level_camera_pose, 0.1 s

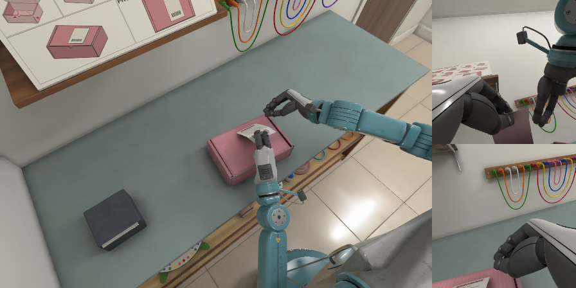R 152 621 490, -76 64 0, 1 0 100, 0, tips 15 41 124, 21 51 125, 4 49 125. L 126 611 392, 4 27 96, 30 91 -27, 0, tips 15 -41 124, 20 -52 125, 4 -54 125. Base. Camera 1547, -2 86 52, 100 2 0
R538655372424564500501500600000t500500500i500500500m500500500 L531653348504527596530591473000t500500500i500500500m500500500 B500500500

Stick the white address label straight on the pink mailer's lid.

R532657369424564500501500600000t500503499i499498499m500499500 L532656347504531595532590469000t503493498i500505498m500501499
